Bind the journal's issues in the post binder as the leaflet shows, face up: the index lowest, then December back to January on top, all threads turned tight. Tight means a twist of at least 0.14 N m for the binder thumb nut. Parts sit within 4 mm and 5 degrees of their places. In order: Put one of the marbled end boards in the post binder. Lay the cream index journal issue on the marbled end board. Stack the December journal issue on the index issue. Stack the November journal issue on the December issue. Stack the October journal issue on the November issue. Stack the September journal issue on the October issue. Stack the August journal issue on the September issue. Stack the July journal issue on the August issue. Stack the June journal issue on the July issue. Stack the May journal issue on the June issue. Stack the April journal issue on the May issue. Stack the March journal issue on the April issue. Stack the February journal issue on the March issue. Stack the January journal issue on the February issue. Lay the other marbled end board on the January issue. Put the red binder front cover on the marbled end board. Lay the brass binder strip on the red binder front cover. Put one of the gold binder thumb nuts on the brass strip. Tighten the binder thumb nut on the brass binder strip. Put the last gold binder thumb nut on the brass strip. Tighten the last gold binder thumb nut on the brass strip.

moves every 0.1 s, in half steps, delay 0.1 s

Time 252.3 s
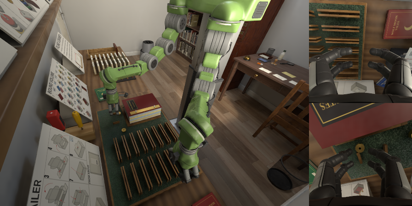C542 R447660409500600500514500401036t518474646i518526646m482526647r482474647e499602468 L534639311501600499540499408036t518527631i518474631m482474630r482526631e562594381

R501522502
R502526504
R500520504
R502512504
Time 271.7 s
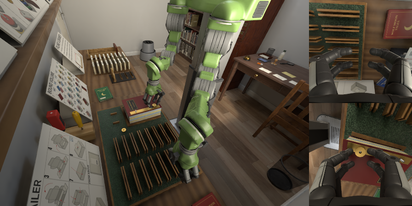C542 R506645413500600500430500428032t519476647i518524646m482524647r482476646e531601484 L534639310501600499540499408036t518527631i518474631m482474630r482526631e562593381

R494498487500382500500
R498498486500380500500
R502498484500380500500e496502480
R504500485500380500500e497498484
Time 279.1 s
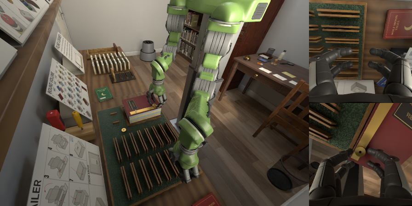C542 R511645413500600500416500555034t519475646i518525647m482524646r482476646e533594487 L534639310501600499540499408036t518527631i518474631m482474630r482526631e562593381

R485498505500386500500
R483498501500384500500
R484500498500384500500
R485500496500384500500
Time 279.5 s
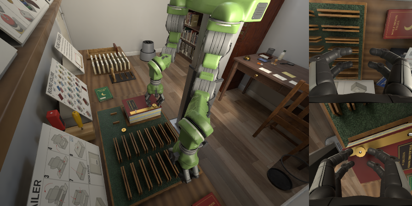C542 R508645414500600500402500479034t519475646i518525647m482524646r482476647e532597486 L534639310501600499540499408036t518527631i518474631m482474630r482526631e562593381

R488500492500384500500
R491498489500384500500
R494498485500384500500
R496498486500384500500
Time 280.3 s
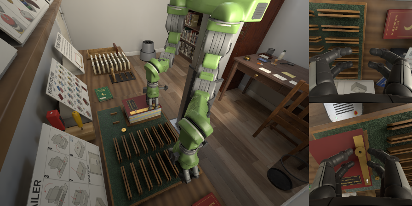C542 R505645408500600501533501405034t519475646i518525647m482524646r482476647e529603478 L534639310501600499540499408036t518527631i518474631m482474630r482526631e562593381

R514500492500384500500e501502488
R516498493500384500500e503494492
R518498496500384500500e505496496
R520500500500384500500e505502498
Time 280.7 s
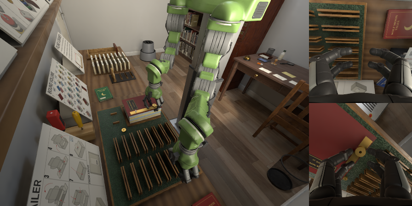C542 R507645405500600500592500462034t519475646i518525647m482524646r482476647e529604477 L534639310501600499540499408036t518527631i518474631m482474630r482526631e562592381

R519498505500384500500e506502499
R518498507500384500500e506502504
R516498512500384500500e506500508
R513498514500386500500
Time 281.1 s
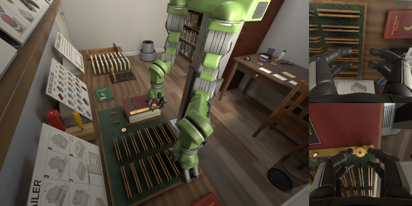C542 R511645406500600500590500543034t519475646i518525647m482524646r482476647e531604477 L534639310501600499540499408036t518527631i518474631m482474630r482526631e562593381

R511500515500402500500
R507500512500424500500
R504498509500456500500
hold
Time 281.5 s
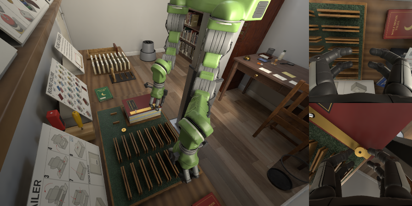C542 R513645408500600500540500591034t519475646i518525647m482524646r482476647e532607479 L534639311501600499540499408036t518527631i518474631m482474630r482526631e562592381

hold
R501500502
hold
Rt500502500i500496499m500498500r500503499
Rt500507500i500494499m500492500r500506499
Rt500511500m500490500r500505500
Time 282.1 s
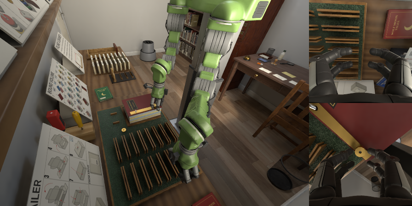C542 R513646408500600500534500594033t519475646i518524647m482524646r482476647e532607479 L534639310501600499540499408036t518527631i518474631m482474630r482526631e562592381

Rt500506500i500495500m500495500r500504500
Rt500499500i500495500m500495500r500504500
Ri500501500r500505500
hold
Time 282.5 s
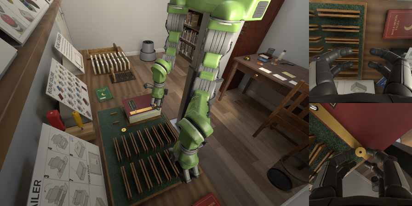C542 R513645408500600500534500594023t519481647i518520647m482516646r482482646e532607479 L534639310501600499540499408036t518527631i518474631m482474630r482526631e562592381

Rt500507498i500491497m500493497r500506498
Rt500517494i500477491m500480491r500518492
Rt500526488i500465482m500470482r500529483
R501498502500504500500t499526487i500464480m500473483r500527483
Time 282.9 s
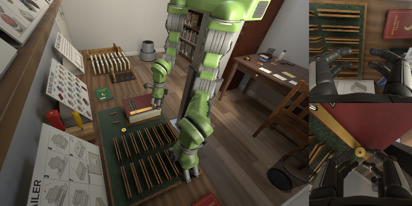C542 R513646408500600500534500594021t519482646i518518646m482508644r482490644e532607479 L534639310501600499540499408036t518527631i518474631m482474630r482526631e562592381

R499498498500528500500t499526487i500463480m500477485r500524485
R498496495498556501500m500477486r500523486
R494496492498584501500t500525488
R490498491500604500500
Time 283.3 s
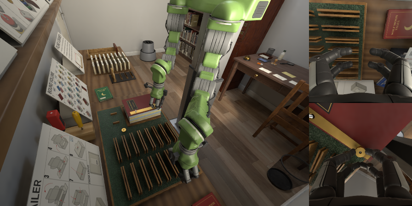C542 R513646407500600500552500585018t518483646i518517646m482503641r482494642e532606479 L534639310501600499540499408036t518527631i518474631m482474630r482526631e562592381

R486498493500614500500t501523490i500467483m500480489r500520489
R485498496500616500500t501525488i500464480m500478486r500523486
R485498500498616501500
R484498503498616501500i500465481r500523487
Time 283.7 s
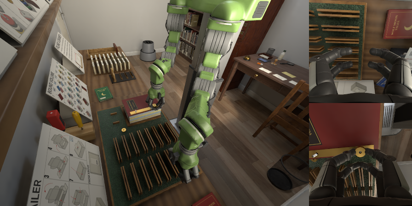C542 R510646405500600501597500523018t518483646i518517646m482503642r482493642e531601477 L534639310501600499540499408036t518527631i518474631m482474630r482526631e562592381

R484498507500616500500t500524488m500479487r500522487
R485498511500616500500t500524489i500466482
R489498514500616500500
R490498517500616500500
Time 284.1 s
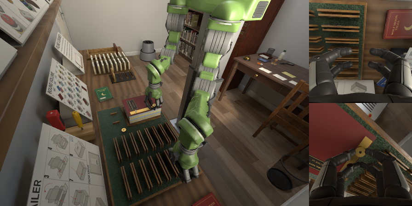C542 R506646406500600500582500443018t518483646i518517646m482503642r482493642e530596479 L534639310501600499540499408036t518527631i518474631m482474630r482526631e562592381

R493498518500614500500i499467483m500480488r500521488e499494512
R495498519500614500500e500508511
R501498522500616500500t500523490m500481489r500520489e502512510
R504498520500616500500t500522490i499468484e503512512 Le499498498
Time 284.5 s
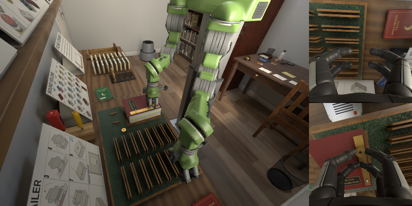C542 R505646409500600500513500401018t518484646i518517646m482503642r482493642e530595482 L534639310501600499540499408036t518527631i518474631m482474630r482526631e562593381

R508498518500616500500e505508511
R510498517500616500500t500521490i499469485m500482490r500519490e504510509 Le499496498
R514498516500616500500i499470485m500483490r500518490e504506509
R516498512500616500500t501520491i499470486m500483491r500518491 Le498508496
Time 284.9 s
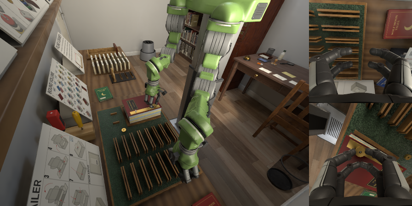C542 R506646413500600500435500424018t518483646i518517646m482503642r482493642e531597485 L534639310501600499540499408036t518527631i518474631m482474630r482526631e562592381

R517498508500616500500i499470486m500484491
R518498505500616500500i499471486r500517491
R519500503500616500500
R517500499500614500500t500519491i499472486
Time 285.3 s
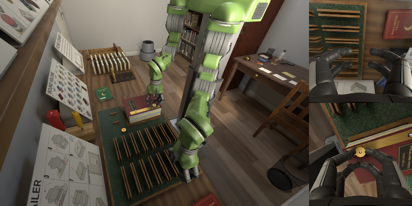C542 R509646414500600500400500498018t519483646i518517646m482504642r482493643e532594487 L534639311501600499540499409036t518527631i518474631m482474630r482526631e562593381

R514498496500598500500i499472487m500485492r500516492
R512498497500576500500t500519492i499472487
R506498499498544501500t500516493i499475489m500488494r500513494
Rt500510496i499483494m500496498r500505498
